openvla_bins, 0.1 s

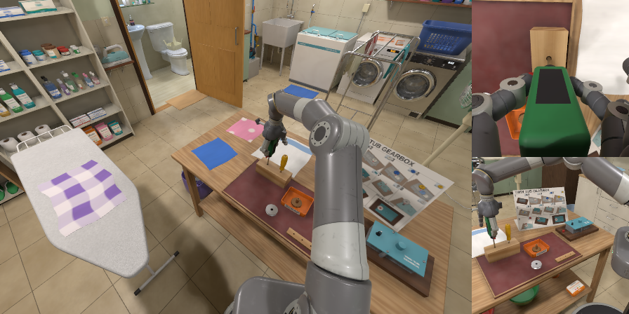R 177 -37 1002, 0 68 73, 68 -54 50, 35, tips 0 -30 175, 30 95 176, 0 28 177, -30 102 174. Base. Camera 1680, 0 -70 -72

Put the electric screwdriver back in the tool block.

127 134 133 128 128 128 34 128 128 128 128 128 128 128 128 128 128 128 128 128 128 128
